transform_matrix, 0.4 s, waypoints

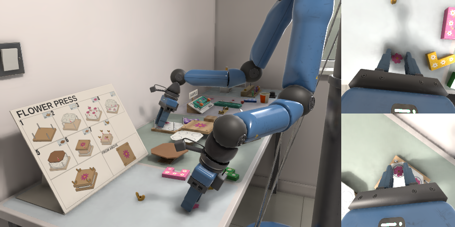R 609 -83 33, 36 21 -91, 50 -87 0, 30. L 389 492 17, 40 -12 -91, -27 -96 0, 39. Base. Camera 300 1164 443, 19 -94 -27, -98 -20 -2
right matrix: 0.787 0.498 0.364 0.609 0.452 -0.867 0.207 -0.083 0.419 0.001 -0.908 0.033; gripper: 0.030
left matrix: 0.875 -0.269 0.402 0.389 -0.243 -0.963 -0.116 0.492 0.419 0.004 -0.908 0.017; gripper: 0.039
base: 0.000 0.000 0.000

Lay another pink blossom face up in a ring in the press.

right matrix: 0.779 0.509 0.367 0.609 0.462 -0.861 0.212 -0.083 0.424 0.004 -0.906 0.034
left matrix: 0.875 -0.269 0.402 0.390 -0.243 -0.963 -0.115 0.493 0.418 0.004 -0.908 0.018; gripper: 0.026
